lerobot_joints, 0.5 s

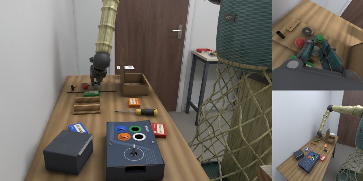R joints 103 30 25 99 -108 -74 -17, 691 -437 64, 2 -72 -69, -100 -3 0, 22. Torso joints 816. Base. Camera 894 747 495, -33 -86 -38, -94 35 3
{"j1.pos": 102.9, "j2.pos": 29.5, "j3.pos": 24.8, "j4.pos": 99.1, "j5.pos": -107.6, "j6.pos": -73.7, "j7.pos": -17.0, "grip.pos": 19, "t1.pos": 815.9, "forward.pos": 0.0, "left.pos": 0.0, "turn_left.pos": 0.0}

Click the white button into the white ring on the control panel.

{"j1.pos": 107.6, "j2.pos": 27.5, "j3.pos": 26.5, "j4.pos": 107.5, "j5.pos": -110.6, "j6.pos": -72.9, "j7.pos": -19.8, "grip.pos": 15, "t1.pos": 815.5, "forward.pos": 0.1, "left.pos": 0.0, "turn_left.pos": 0.0}
